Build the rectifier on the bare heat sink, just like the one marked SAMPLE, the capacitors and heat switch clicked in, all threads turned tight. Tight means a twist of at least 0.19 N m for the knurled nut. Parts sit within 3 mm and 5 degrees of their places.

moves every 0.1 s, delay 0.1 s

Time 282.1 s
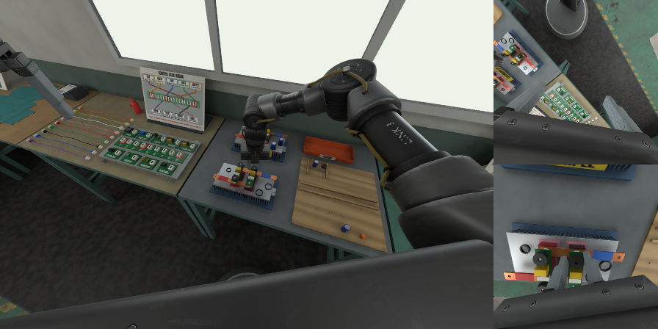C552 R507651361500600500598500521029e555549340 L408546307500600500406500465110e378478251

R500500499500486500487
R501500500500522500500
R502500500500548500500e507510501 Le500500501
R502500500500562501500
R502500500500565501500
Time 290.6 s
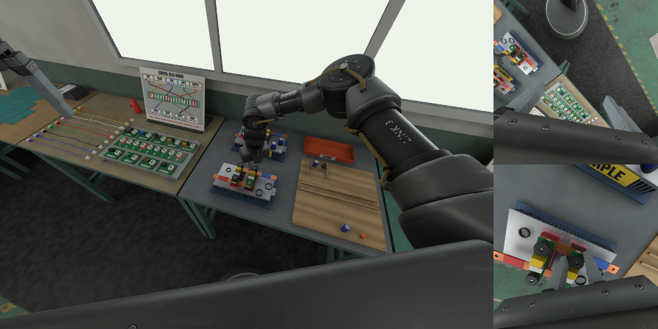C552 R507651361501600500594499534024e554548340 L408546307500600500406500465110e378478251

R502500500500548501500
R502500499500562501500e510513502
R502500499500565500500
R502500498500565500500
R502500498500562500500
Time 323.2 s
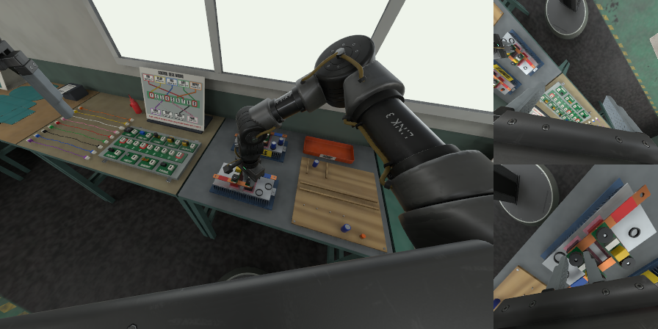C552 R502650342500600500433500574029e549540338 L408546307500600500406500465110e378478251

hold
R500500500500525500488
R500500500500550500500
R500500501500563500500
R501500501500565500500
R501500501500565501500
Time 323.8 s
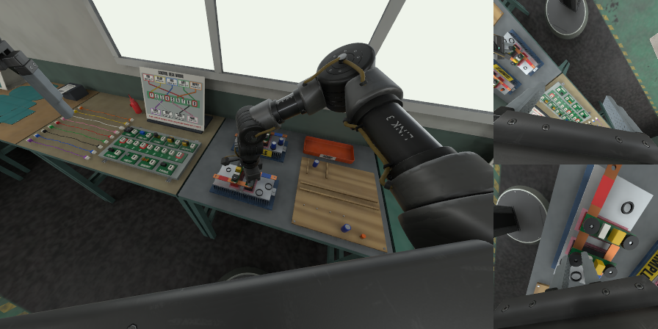C552 R502650342500600500492500600022e552546339 L408546307500600500406500465110e378478251

R501500501500565500500
R501500501500565500500
R501500500500565500500e506512500
R501499500500565500500
R501499500500565500500
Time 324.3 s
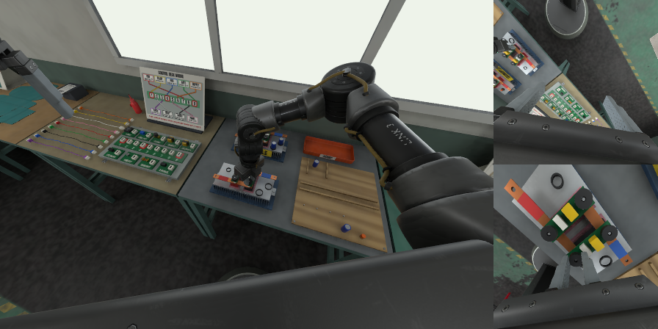C552 R502650343500600500586500551022e556553340 L408546307500600500406500465110e378478251

R501499500500565500500e504509500
R501499500500565500500e501501500
R501499500500565500500e501500500
R501499500500565500500e501499500
R501499500500564500500e501501500
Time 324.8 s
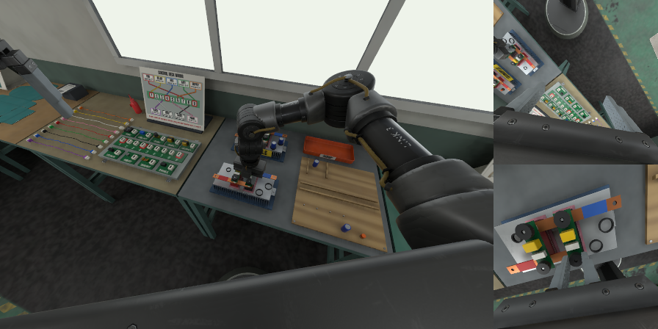C552 R502649343500600500583500444022e557556340 L408545307500600500406500465110e378478251

R501499500500565500500e500496500
R501499499500564500500
R501499499500564500500e501497500
R501499499500565500500e501498500
R501499499500566500500e500496500
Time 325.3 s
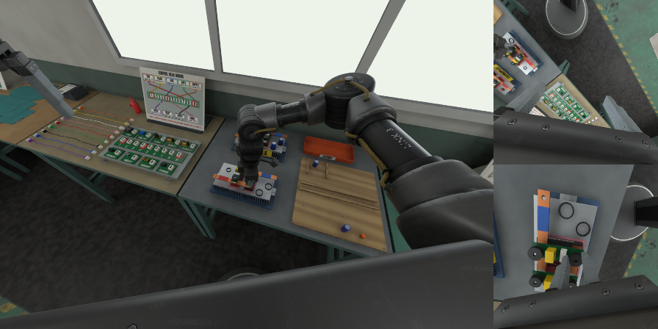C552 R502650342500600500487500401022e557555340 L408546307500600500406500465110e378478251

R501499499500566500500e501499500
R501499500500561500500
R501499500500540500500
R501499500500513500510
R501499500500478500507
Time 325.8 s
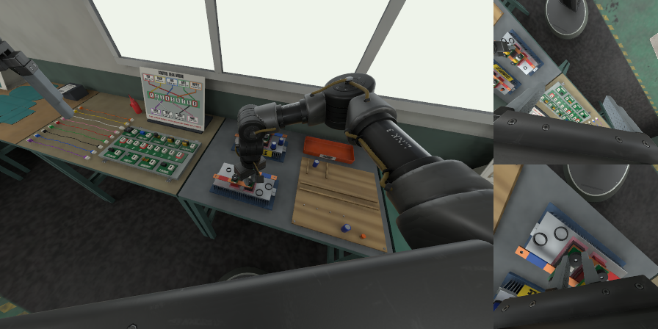C552 R502650342500600500413500450022e558557340 L408546307500600500406500465110e378478251

R501499500500452500500e495488501
R500500500500438500500
R500500501500435500500
R500500501500434500500e495486500
R500500501500435500500
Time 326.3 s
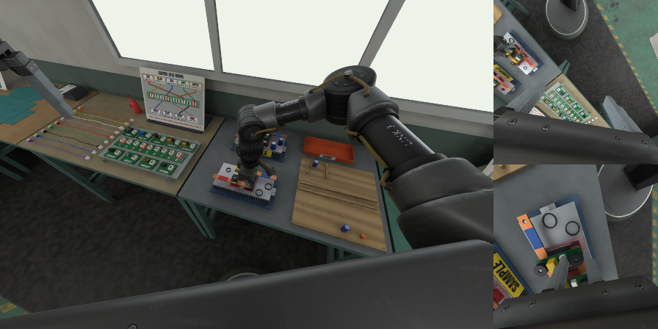C552 R502650343500600500482500402029e556551340 L408546307500600500406500465110e378479251

R500500500500435500500e492483499
R500499500500436500500
R500499500500435500500
R499500500500436500500
R499500500500436500500e488483497
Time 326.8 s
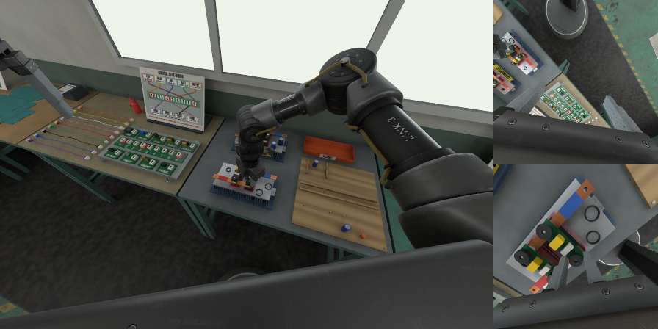C552 R502650343500600500581500441029e551544339 L408546307500600500406500465110e378478251

R500500500501435500500
R500499500501435500500e497494499
R499499499500434500500e503503501
R500500500500435500500
R500501500500435500500e500500500
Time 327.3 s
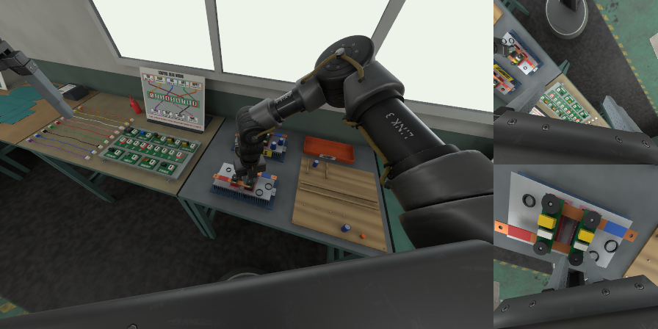C552 R502650343500600500588500547029e549541339 L408546307500600500406500465110e378478251

R500500499500435500500
R500499499500435500500e501501500
R500499499500436500500e500500500
R500500499500435500500e503504501
R500500499500435500500
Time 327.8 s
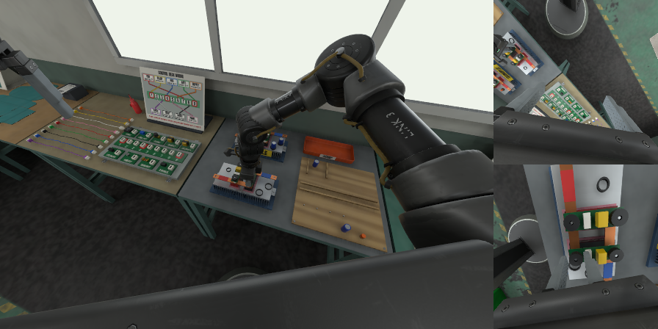C552 R502650343500600500496500600029e549540338 L408546307500600500406500465110e378478251

R501501499500439500500e500502500
R500500500500460500500
R500500500500487500487
R500499500500522500500
R500500500500548500500
